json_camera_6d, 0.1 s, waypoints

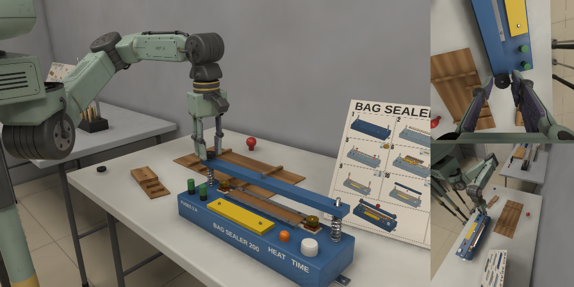R -15 14 869, 4 94 34, -87 20 -45, 36. Base. Camera 462, -4 -94 -33
{"arm": {"position": [-0.015, 0.014, 0.869], "rotation": [0.489, 0.275, -0.828, -0.872, 0.196, -0.449], "gripper": 0.036}, "base": [0.000, 0.000, 0.000]}

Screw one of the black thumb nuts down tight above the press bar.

{"arm": {"position": [-0.015, 0.014, 0.869], "rotation": [0.477, 0.275, -0.835, -0.878, 0.193, -0.438], "gripper": 0.020}, "base": [0.000, 0.000, 0.000]}
